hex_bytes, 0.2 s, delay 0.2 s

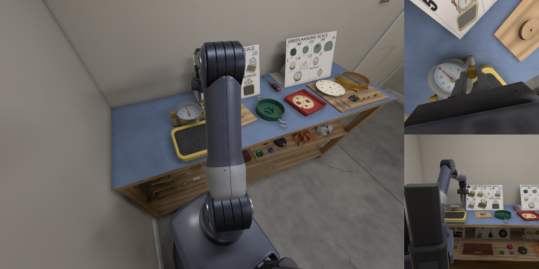R 8 538 648, 2 100 -1, 99 -2 -10, 24. Base. Camera 675, 0 79 61, 100 0 0

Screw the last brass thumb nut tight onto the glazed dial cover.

7FF7FE809800800800D50800800800
